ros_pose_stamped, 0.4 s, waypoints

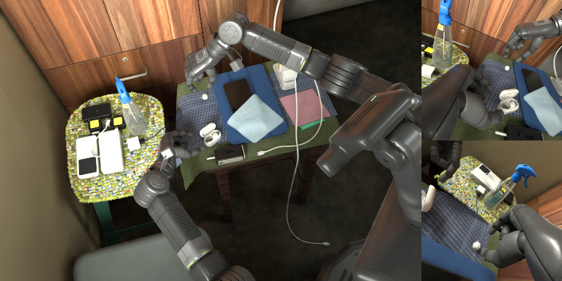R 786 -239 584, 1 1 -100, 71 70 2, 17, tips 15 24 124, 15 69 125, 6 44 75, -10 40 66, -22 39 60. L 709 -76 577, -38 -76 -52, -91 42 5, 23, tips 15 -20 124, 16 -73 125, 6 -44 75, -10 -40 67, -21 -39 59. Camera 289 363 1633, 31 -38 -87, -85 -52 -8
right_pose: {position: {x: 0.7857, y: -0.2393, z: 0.5842}, orientation: {x: 0.384, y: 0.923, z: 0.010, w: 0.004}}
right_gripper: {position: 0.0170}
right_thumb: {thumb_x: 0.0146, thumb_y: 0.0245, thumb_z: 0.1245}
right_index: {index_x: 0.0153, index_y: 0.0691, index_z: 0.1254}
right_middle: {middle_x: 0.0061, middle_y: 0.0438, middle_z: 0.0746}
right_ring: {ring_x: -0.0100, ring_y: 0.0400, ring_z: 0.0663}
right_little: {little_x: -0.0216, little_y: 0.0387, little_z: 0.0598}
left_pose: {position: {x: 0.7094, y: -0.0763, z: 0.5766}, orientation: {x: 0.482, y: -0.728, z: 0.243, w: 0.423}}
left_gripper: {position: 0.0233}
left_thumb: {thumb_x: 0.0154, thumb_y: -0.0202, thumb_z: 0.1244}
left_index: {index_x: 0.0156, index_y: -0.0734, index_z: 0.1251}
left_middle: {middle_x: 0.0061, middle_y: -0.0435, middle_z: 0.0746}
left_ring: {ring_x: -0.0100, ring_y: -0.0401, ring_z: 0.0665}
left_little: {little_x: -0.0210, little_y: -0.0390, little_z: 0.0592}

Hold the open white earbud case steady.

right_pose: {position: {x: 0.7861, y: -0.2393, z: 0.5820}, orientation: {x: 0.385, y: 0.923, z: 0.010, w: 0.005}}
right_gripper: {position: 0.0182}
right_thumb: {thumb_x: 0.0148, thumb_y: 0.0234, thumb_z: 0.1243}
right_index: {index_x: 0.0150, index_y: 0.0697, index_z: 0.1256}
right_middle: {middle_x: 0.0060, middle_y: 0.0437, middle_z: 0.0746}
right_ring: {ring_x: -0.0100, ring_y: 0.0401, ring_z: 0.0665}
right_little: {little_x: -0.0214, little_y: 0.0391, little_z: 0.0597}
left_pose: {position: {x: 0.7090, y: -0.0770, z: 0.5710}, orientation: {x: 0.483, y: -0.727, z: 0.244, w: 0.422}}
left_gripper: {position: 0.0235}
left_thumb: {thumb_x: 0.0152, thumb_y: -0.0199, thumb_z: 0.1244}
left_index: {index_x: 0.0155, index_y: -0.0734, index_z: 0.1251}
left_middle: {middle_x: 0.0061, middle_y: -0.0437, middle_z: 0.0750}
left_ring: {ring_x: -0.0102, ring_y: -0.0405, ring_z: 0.0661}
left_little: {little_x: -0.0207, little_y: -0.0390, little_z: 0.0592}
